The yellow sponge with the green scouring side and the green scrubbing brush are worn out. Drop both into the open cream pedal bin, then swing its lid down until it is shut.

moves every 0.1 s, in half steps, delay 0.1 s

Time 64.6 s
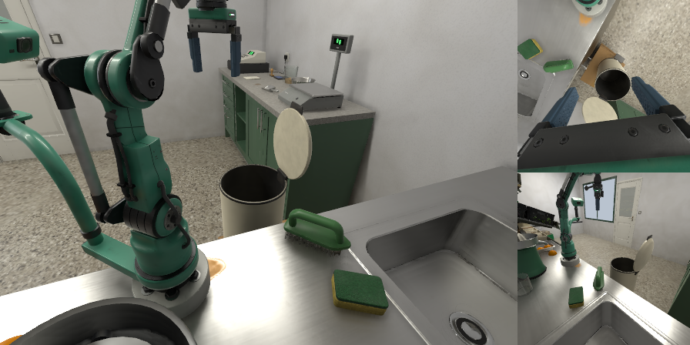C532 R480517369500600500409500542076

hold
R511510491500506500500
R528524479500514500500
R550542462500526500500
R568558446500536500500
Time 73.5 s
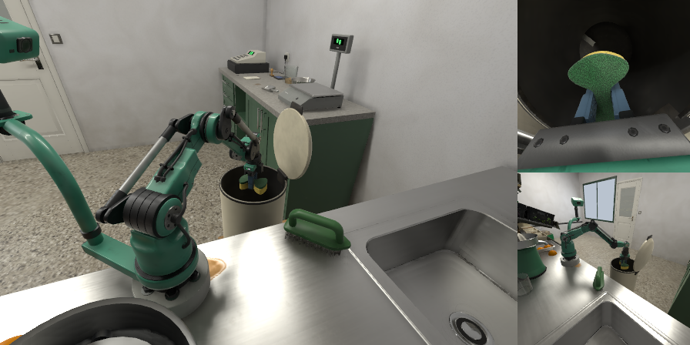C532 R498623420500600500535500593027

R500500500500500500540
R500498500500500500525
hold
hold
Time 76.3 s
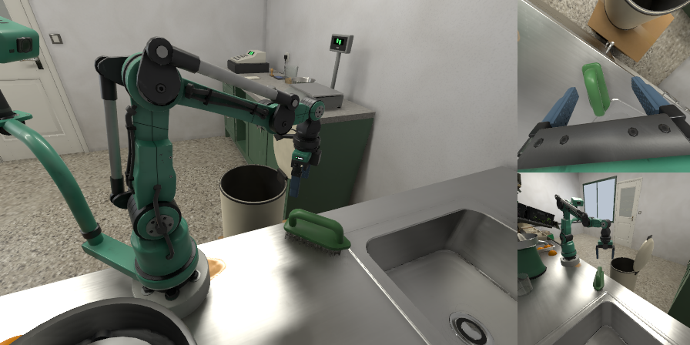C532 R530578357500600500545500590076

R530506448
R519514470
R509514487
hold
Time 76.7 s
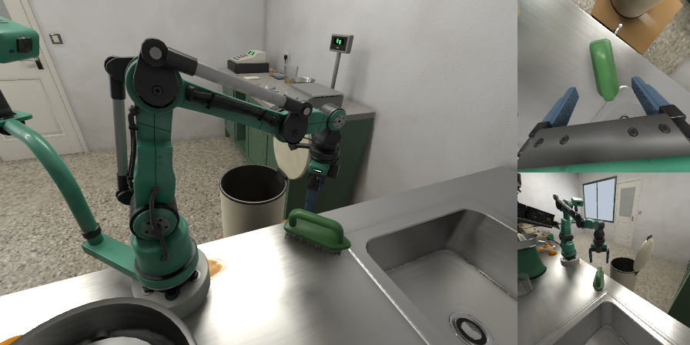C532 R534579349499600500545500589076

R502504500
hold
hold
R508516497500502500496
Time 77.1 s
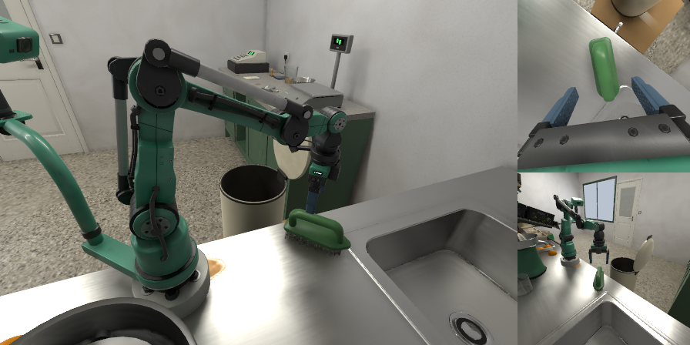C532 R534580349500600500545500589076

R515536494500502500490
R517558494
R512568497500500500493
R506566497
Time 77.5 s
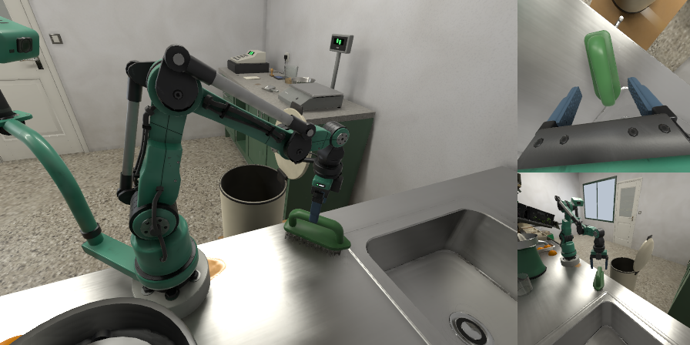C532 R537590348500600500546500589059

R502556498500500500494
R500538500
R500526500
R500514500
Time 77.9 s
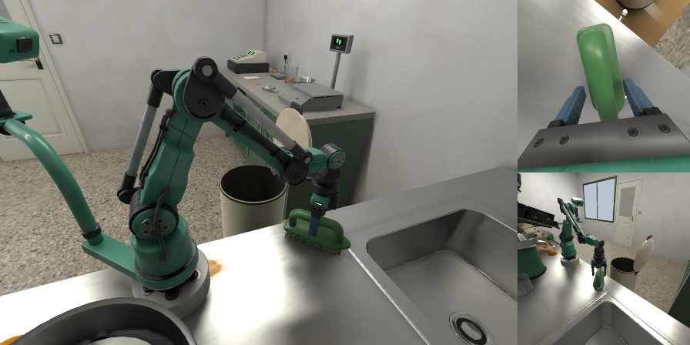C532 R537599348500600500546500589053

hold
hold
R500500502500500500460
R500500502500500500460
R500500500500500500460
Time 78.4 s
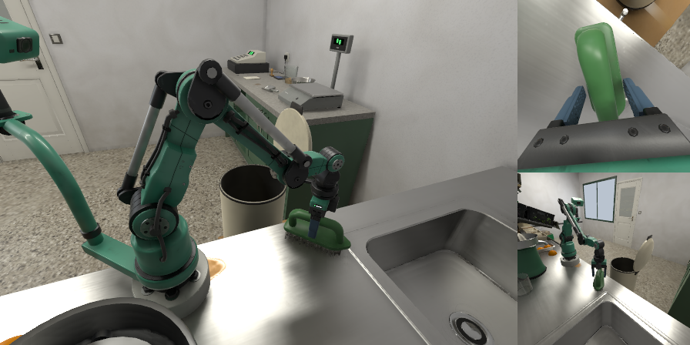C532 R537600348500600500546500589053

hold
R500500500500500500463
hold
R500494502
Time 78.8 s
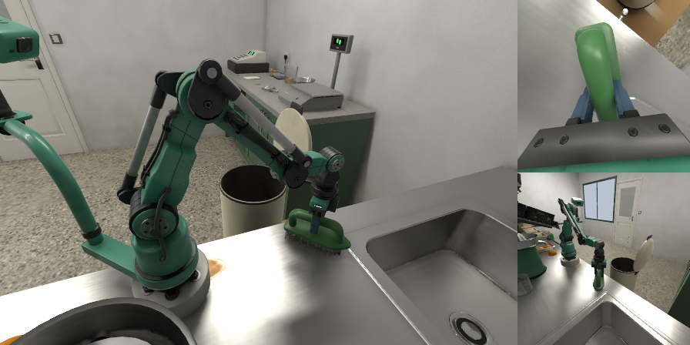C532 R537600348500600500546500589025

R497470508
R490446517
R480442535500494500500
R473456547500492500500
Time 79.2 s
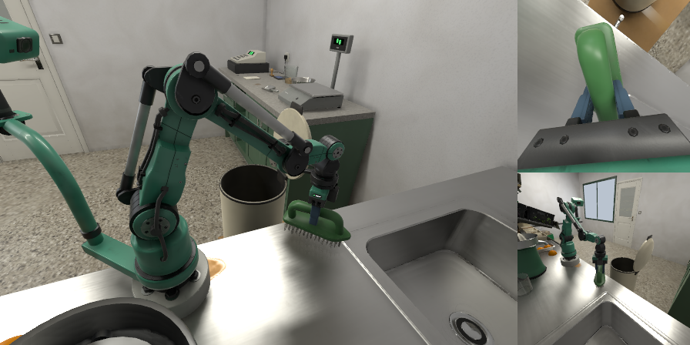C532 R536591352500600500545500590025

R478476537
R489492513500498500500
R498498502
hold
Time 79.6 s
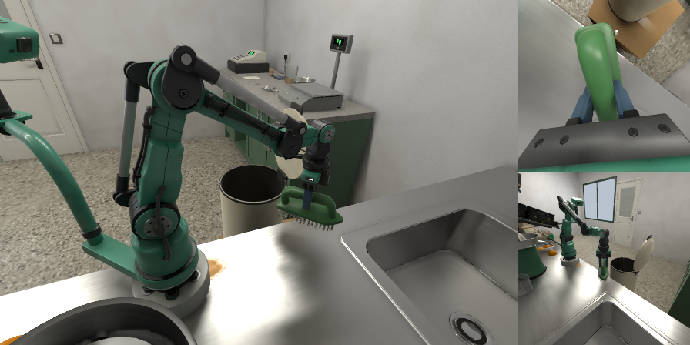C532 R533588356500600500542501591025

R500500502502498500500
R488498519502490500500
R475496543500478500500
R460500571498464500500
R450506590500454500500
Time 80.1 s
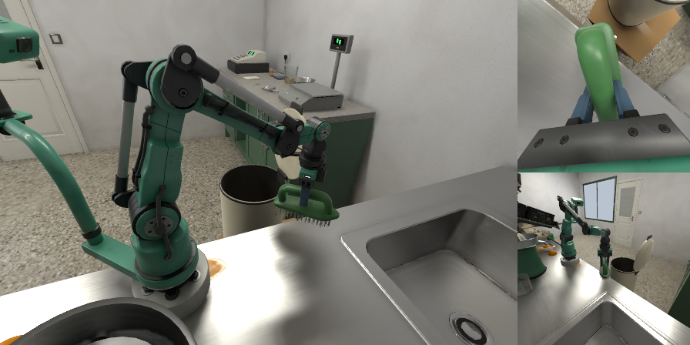C532 R529588362500600500532500595025

R443512601500450500500
R442514605502448500500
R442518605502448500500
R442522605500446500500
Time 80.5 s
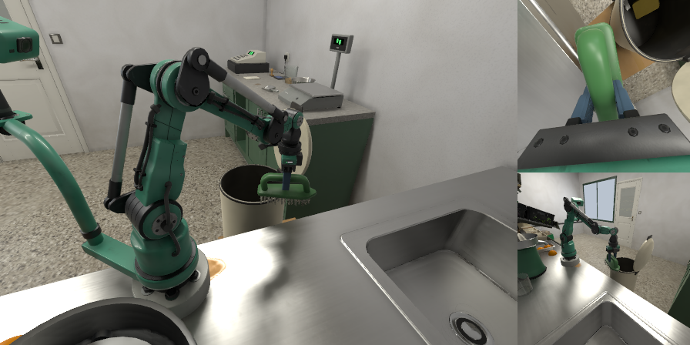C532 R518590383500600500497500600025

R445524601500448500500
R444526603500446500500
R445530601502448502500
R447538599500450502500
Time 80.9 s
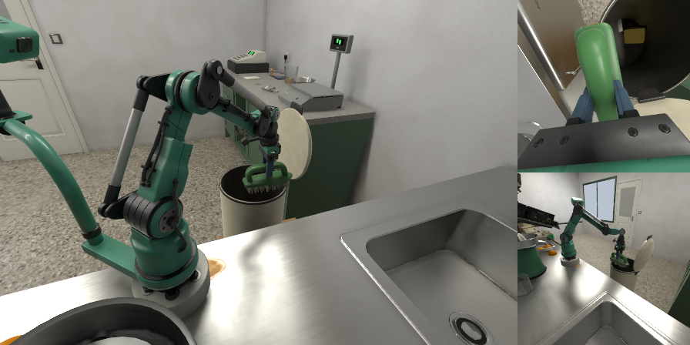C532 R507596403500600499461501592025

R456550586500458500500
R465560566500466500500
R479558541502480500500
R490548519502492500540
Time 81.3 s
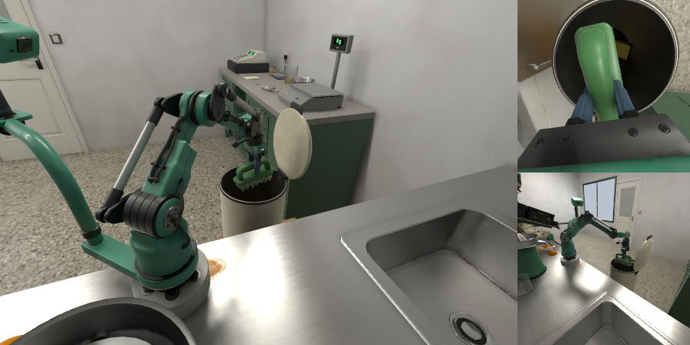C532 R498606419500600499437500578025

R499528506500500500540
R500510502500500500540
R500500500500500500540
R500500500500500500521
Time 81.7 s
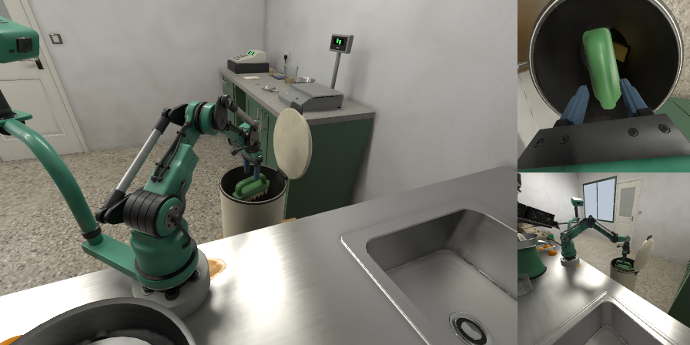C532 R497611421500600500436500577064

hold
hold
hold
hold
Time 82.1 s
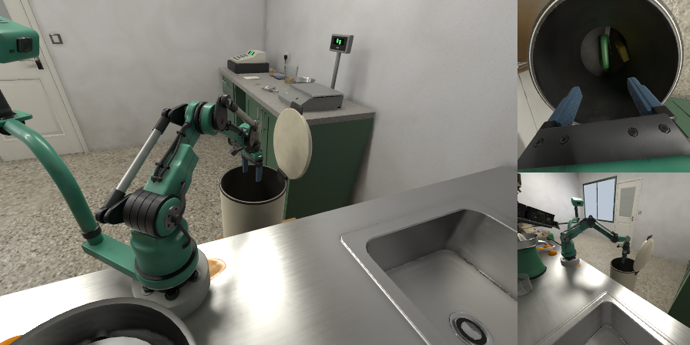C532 R497611421500600500436500577065

hold
hold
hold
hold
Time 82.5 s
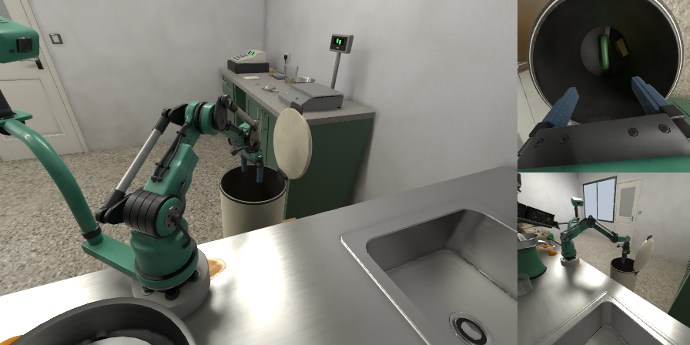C532 R497611421500600500436500577076

hold
hold
hold
hold
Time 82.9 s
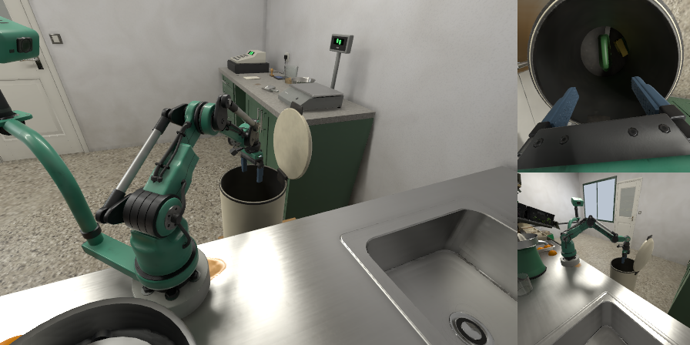C532 R497611421500600500436500577076

hold
R504472500502496498500
R508440499507488493500
R518406498514472484500
R526386497522456477500
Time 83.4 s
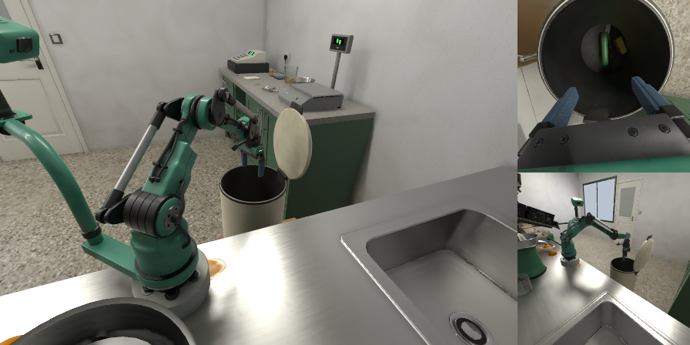C532 R499601421505600505429500571076

R534376496525448473500
R540372495529446470496
R544374497529446468500
R544376501527446471492
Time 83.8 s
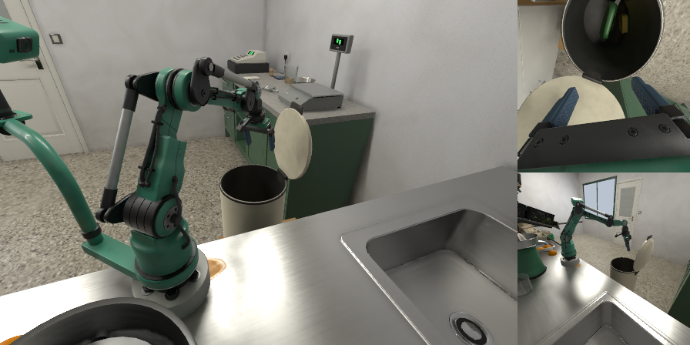C532 R507575420518594528409506541076

R551378504527446471500
R559380509527446471495
R571394520527448471500
R580416531525452473500
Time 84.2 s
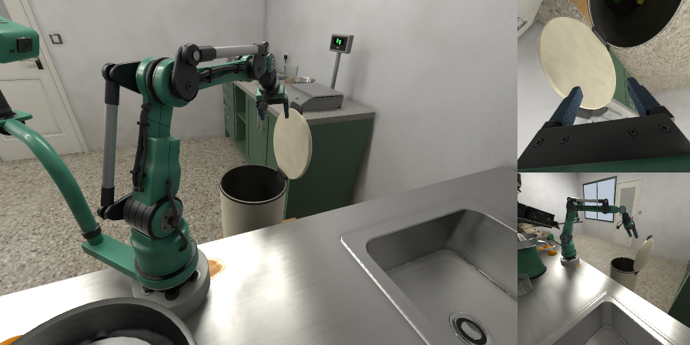C532 R518551422521583552402520507063

R577450535520464480500
R560484533513480486500
R539502526
R524506515502498498497
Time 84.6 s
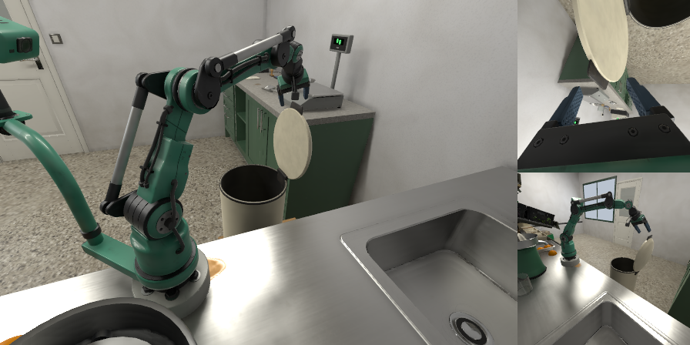C532 R531545428519575563405530492063

R511504507
hold
hold
hold
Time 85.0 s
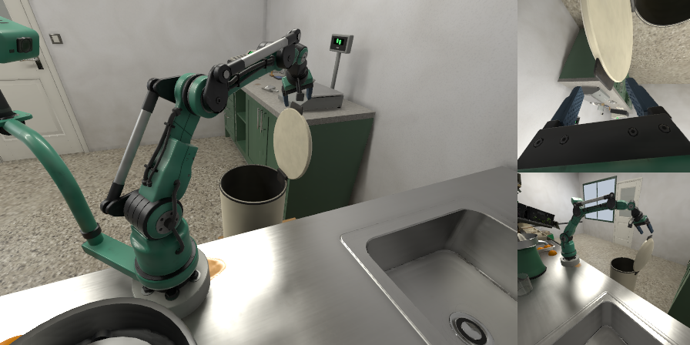C532 R532546429519575563405530492060

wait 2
R501516512500498500500
R505530524498496498482
R502542532498496496500
R492546531495496495472
R467530510493494491500
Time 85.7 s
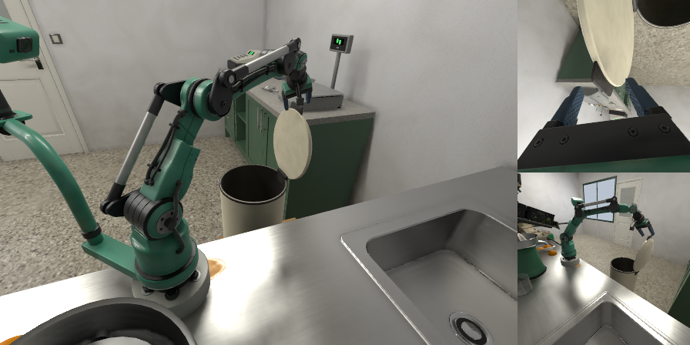C532 R532552434519576562406532490047

R442510485488490485491
R422504469486488480500
R413510464481488478496
R407518460479492474500
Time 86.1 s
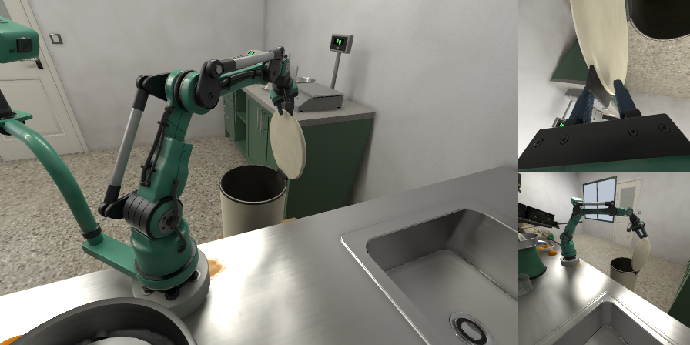C532 R520555431524578557411541480024

R405528461479496472500
R405538463481500472500
R411546466483504474505
R416556468483506472500
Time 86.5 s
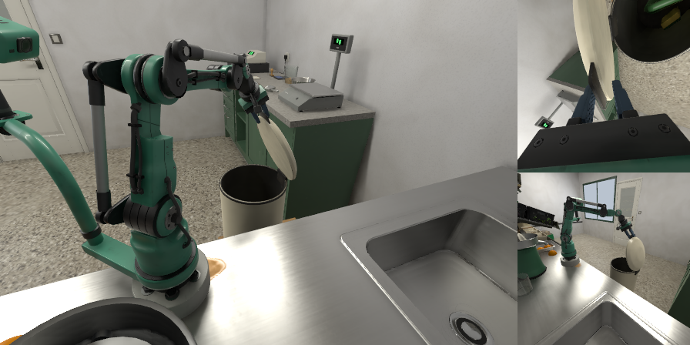C532 R501561423538580547421554472024

R422566469485510472509
R428574472487512471500
R433580476491516471508
R439584479493518473500
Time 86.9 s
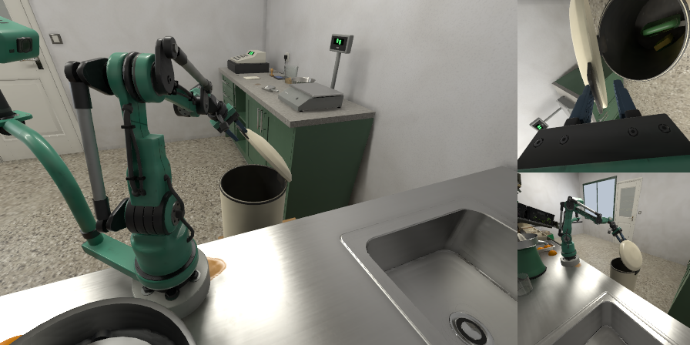C532 R485575416557574536431567471033

R448588482497518474500
R456590483499518474500
R460590485501518476500
R468584488503518477500
